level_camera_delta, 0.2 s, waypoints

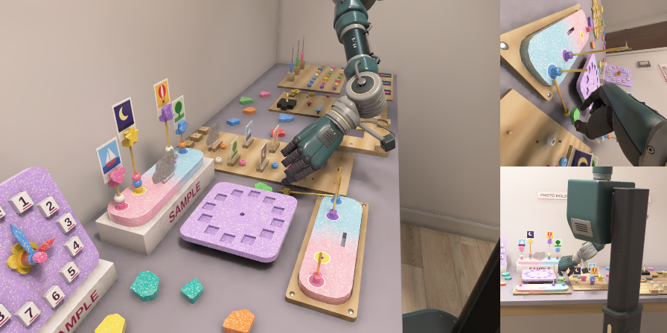R 87 385 600, -58 77 27, -42 0 -91, 11, tips 15 28 124, 16 65 126, 6 44 74, -10 40 66, -21 39 60. Base. Camera 1255, 0 52 86, 100 -1 0

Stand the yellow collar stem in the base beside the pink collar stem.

R501519501500500500501t500500500i500500500m500500500l501500499 B500500500
